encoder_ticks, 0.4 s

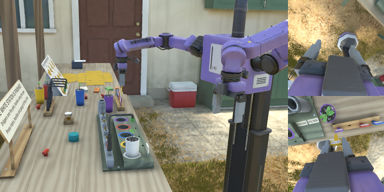R joints 134 88 43 101 -57 -105 66, 438 -495 173, 0 -1 -100, -35 -94 1, 39. L joints 161 47 9 105 -30 -80 41, 471 381 260, 0 0 -100, 0 -100 0, 94. Torso joints 832. Base. Camera 1264 1130 626, -50 -82 -28, -86 51 2
3571,3049,2533,3196,1401,856,2795,39,3880,2587,2145,3240,1711,1133,2513,94,832,0,0,2048

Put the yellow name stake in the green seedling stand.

3478,2807,2556,3243,1448,1019,2942,34,3879,2588,2145,3241,1709,1135,2513,94,833,0,0,2048
